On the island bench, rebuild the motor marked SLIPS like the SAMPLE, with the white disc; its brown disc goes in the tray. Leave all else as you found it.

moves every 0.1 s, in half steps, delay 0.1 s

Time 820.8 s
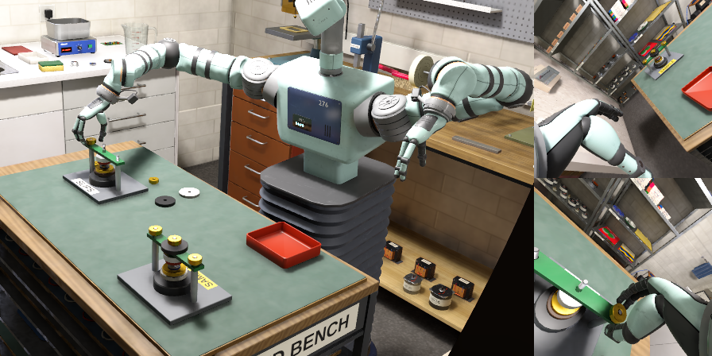C523 R387659673501600500410501456034t513516604i520563605m505563605e427616757 L579620562500600500564500577081t513510603i518411604m503410605e648591627

R500496500501610502500
R500496500502608501500t500502500i500497500m501497500
R500496500502602501500t500504500i500498500m500499500
R502496501502588501500t499500500i500499500
R502496501502568501500t500504500i500495500m500496500e510460432
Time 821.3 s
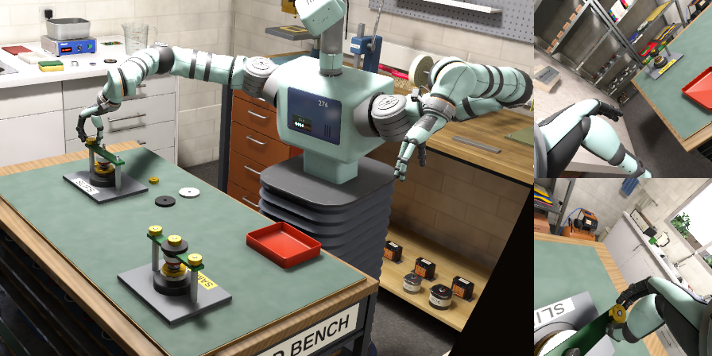C523 R386659672500600499414500551031t513518604i520561605m505562605e424614736 L579621562500600500564500577081t513510603i518411604m503410605e648591627

R501496502502542501500t500504500e513452452
R501494504502500501500i500495500m500496500
R503496503500462500500t500504500i500501500m500495500
R503496503499432498500t500503499i500497499m500498499e494510555
R501496502499414498500t500508498i499494499m500496499
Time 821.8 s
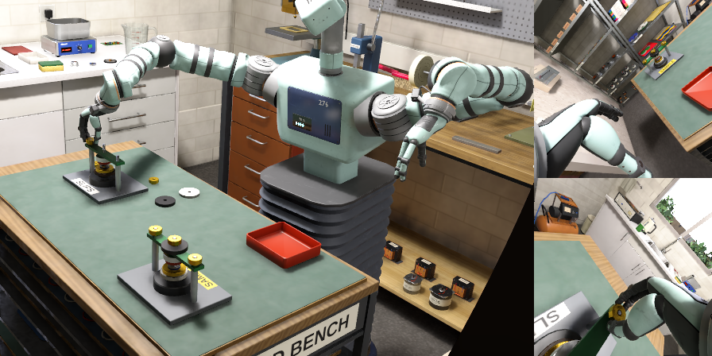C523 R387659672500600500413500548023t513522604i520558605m505558605e425608734 L579621562500600500564500577081t513510603i518411604m503410605e648591628

R501498502500400500500t501512496i499492498m500494497
R501496502500394500500
R501496504500392500500t501513497i499492498m500493498
R501496504498390499500
R501496502499390498500
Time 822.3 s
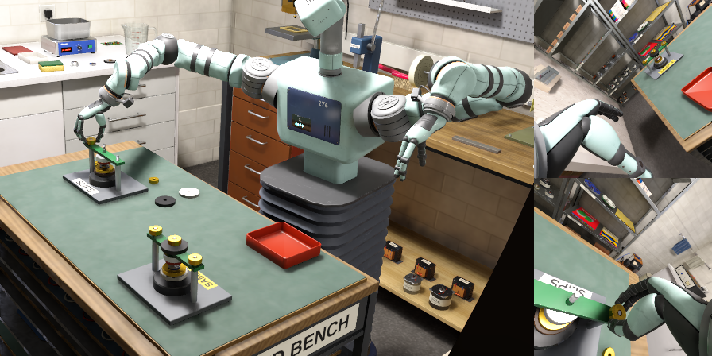C523 R387659673500600501407501462020t513524604i520556605m505557605e426611752 L579620562500600500564500577081t513510603i518411604m503410605e648591627

R501496502499392498500
R499496502498392499500
R499496502498392499500
R499496502499390498500
R500496500499392498500
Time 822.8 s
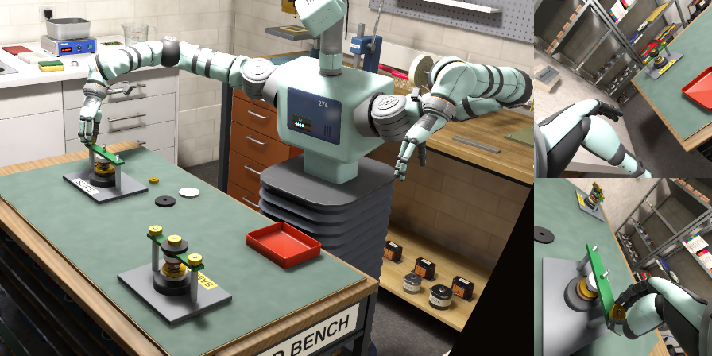C523 R386659673499600501485501401020t514524604i520556605m505557605e427614758 L579620562500600500564500577081t513510603i518411604m503410605e648591627

R502496501499398498500
R502496501498410499500t499508498i499495499m500496499
R502496501500430500500t500502500i500499500m500499500
R504496501502452499500t500499500i500501500m500501500e499516429
R504498501502476499500t500499500i500501500m500501500
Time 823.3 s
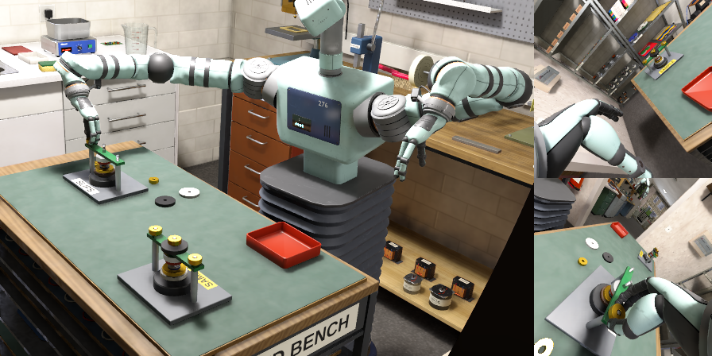C523 R386659673500600500562500421021t514523605i520557606m505557606e423623739 L579620562500600500564500577081t513510603i518411604m503410605e648591627

Rt500498500i500502500m500502500
R501496502500500500500t499498500i500503500m500503500
Rt499494500i500505500m500506500
Rm500504500
Rt499496500
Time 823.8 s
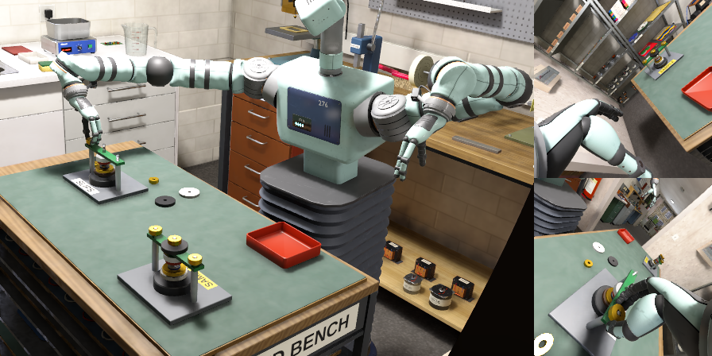C523 R386659673500600500566500425030t514519605i520561606m505562605e423624734 L579620562500600500564500577081t513510603i518411604m503410605e648591627

hold
R503498503500508500500
R503498503500526500500e501518530
R503496503500550500500
R501498502500572500500
